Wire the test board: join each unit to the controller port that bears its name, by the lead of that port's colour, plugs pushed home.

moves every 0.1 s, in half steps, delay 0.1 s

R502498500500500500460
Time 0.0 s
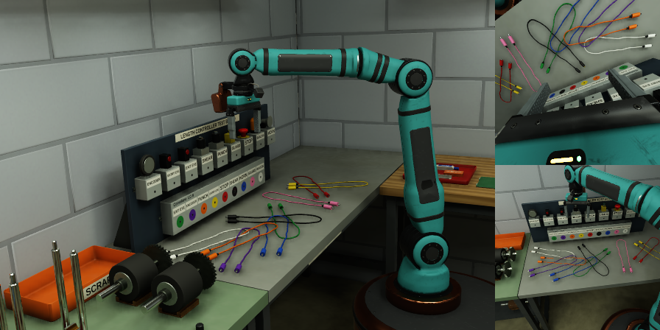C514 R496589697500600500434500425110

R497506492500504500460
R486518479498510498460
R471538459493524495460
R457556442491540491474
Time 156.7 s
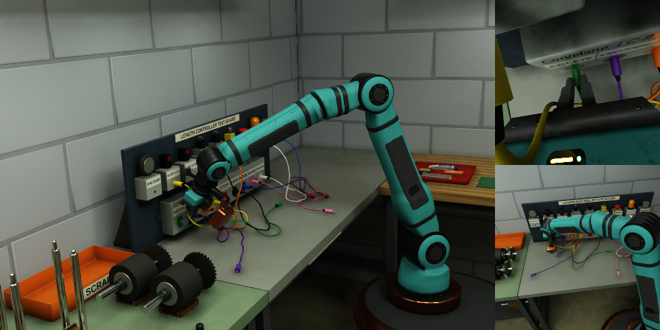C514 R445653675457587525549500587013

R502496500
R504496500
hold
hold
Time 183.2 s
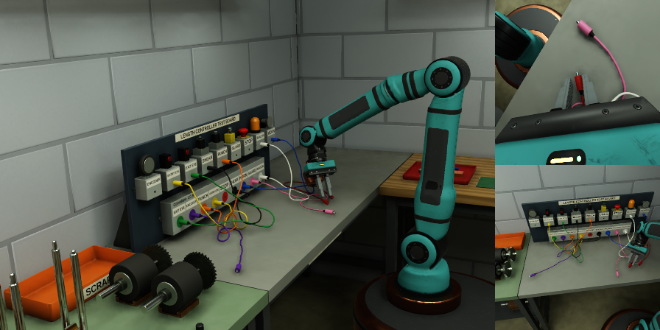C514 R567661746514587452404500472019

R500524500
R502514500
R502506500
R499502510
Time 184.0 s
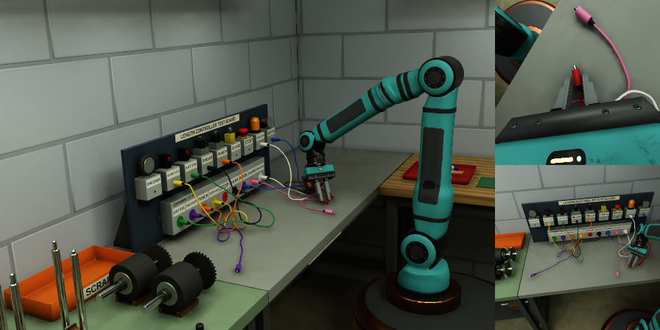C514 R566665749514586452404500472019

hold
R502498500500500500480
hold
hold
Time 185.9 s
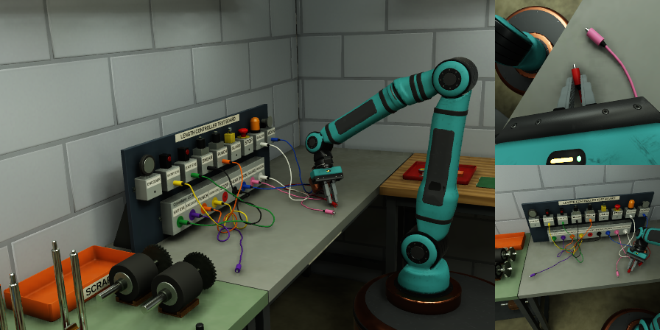C514 R572665740514586452404500472013

hold
R500500498500500500510
R500500498500500500507
hold
R502498500
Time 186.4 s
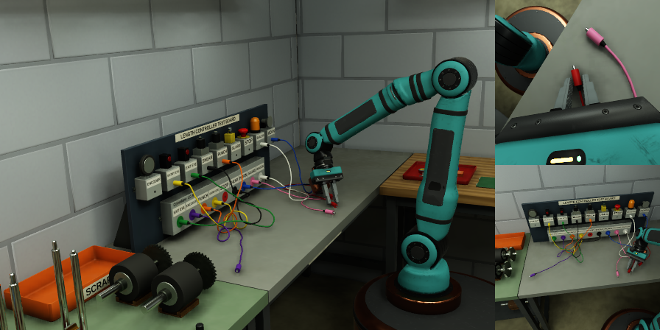C514 R572665739514586452404500472020

R502488500500500500506
R502470500
R502458500502500500511
R502460500
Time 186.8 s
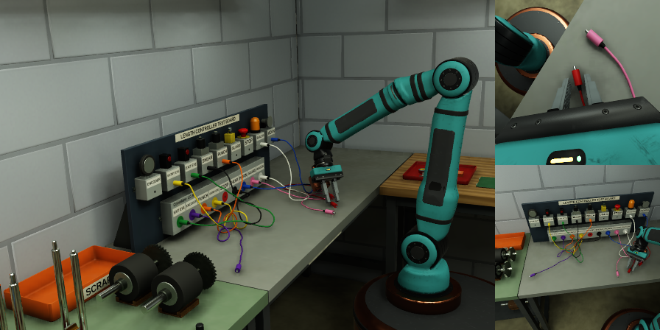C514 R572662740514586452404500472032

R502474498
hold
hold
R500498500
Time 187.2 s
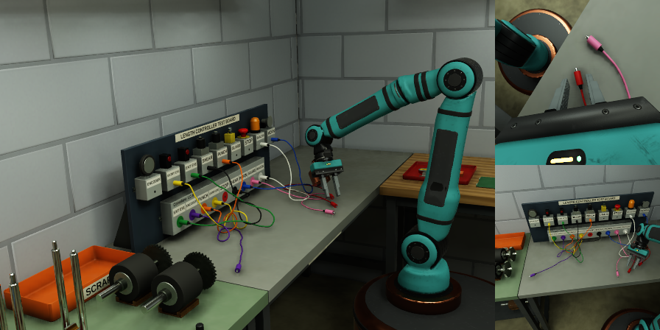C514 R572658739514587452404501472032

hold
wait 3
R505504489498496500488
R508508481498492500500
R508508481
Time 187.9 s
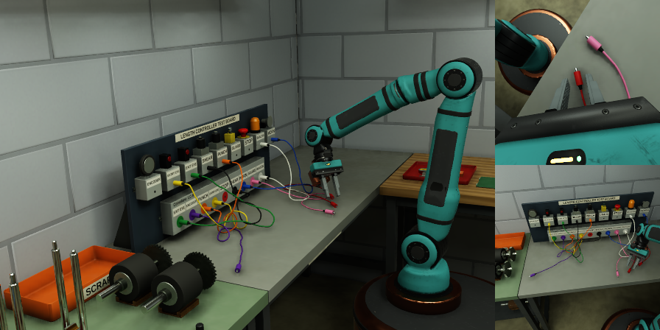C514 R573659738515586452405500470020

R505506489
R504512498
R502522500
R502528500
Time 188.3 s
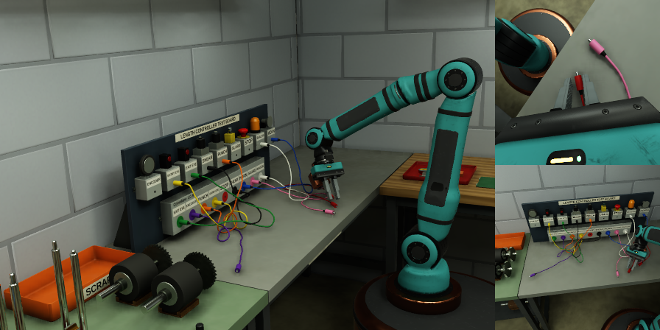C514 R573660737516586452405500469020

R500524498
R500516500
hold
R499502510
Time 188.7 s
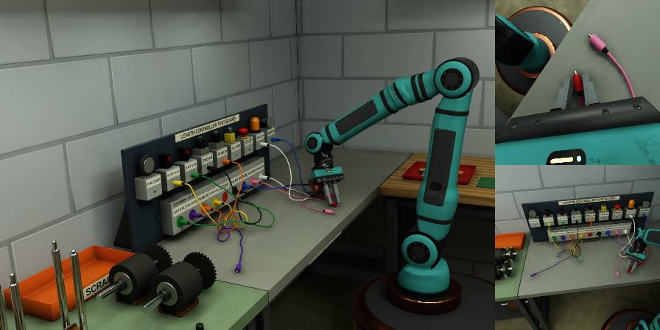C514 R573665737516586452405500469020

R496498519
R496498519
R497498510
hold
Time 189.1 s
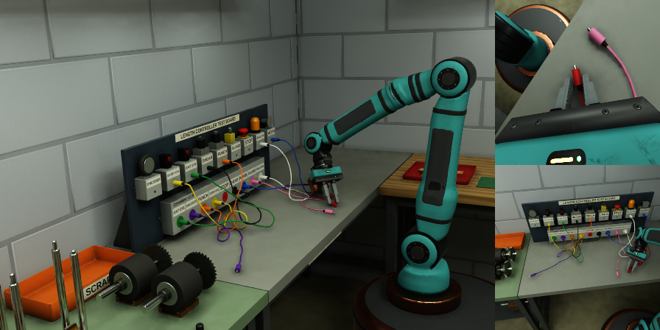C514 R572665740516586452405500469020

hold
R502498500500498500480
hold
hold
R500498498
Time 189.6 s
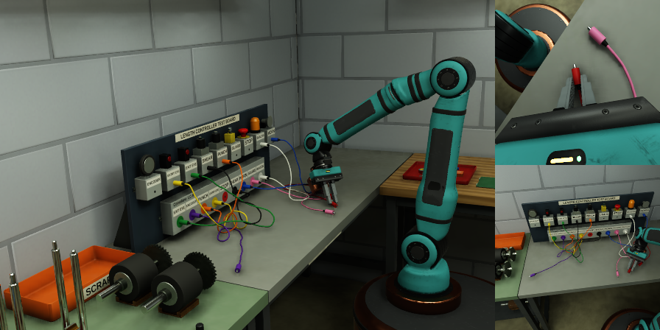C514 R572665740516586452405500468013

hold
hold
hold
R504490498
R505482493
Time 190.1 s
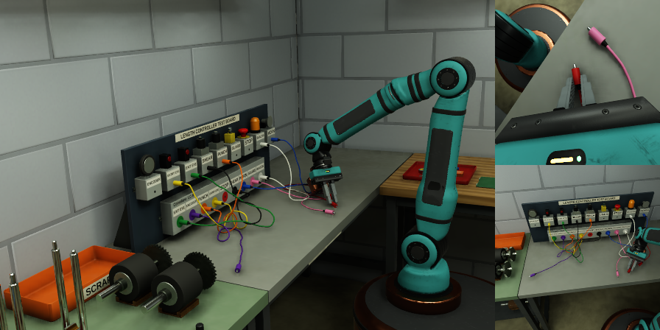C514 R572665740516586452405500468013

R516478480
R524482465
R531492454
R533502454
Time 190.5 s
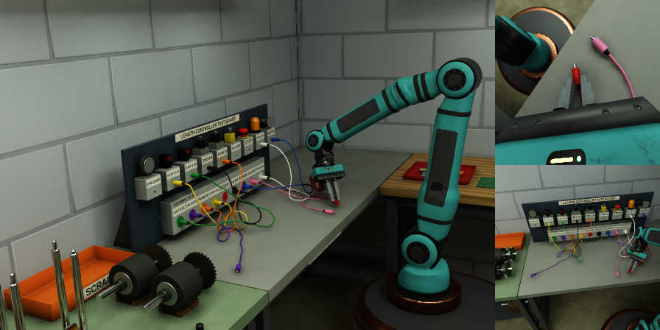C514 R575662736516586452405500468013

R524512467
R514516480
R505512491
hold
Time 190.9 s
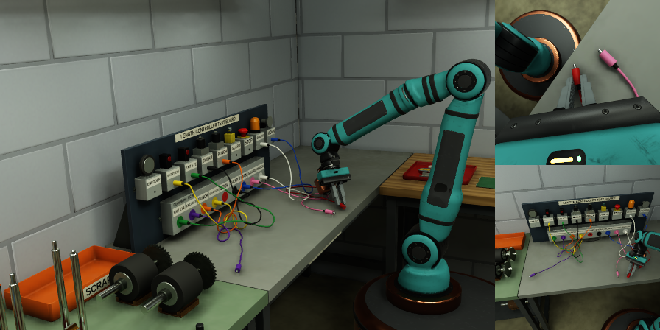C514 R578664731516586452405500468013

R502500500
hold
hold
hold
R502498498500500500510
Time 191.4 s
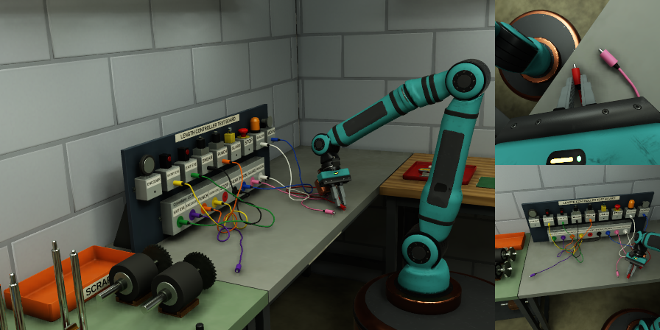C514 R579665731516586452405500468013

R502498498500500500507
hold
hold
R500496500500500502506
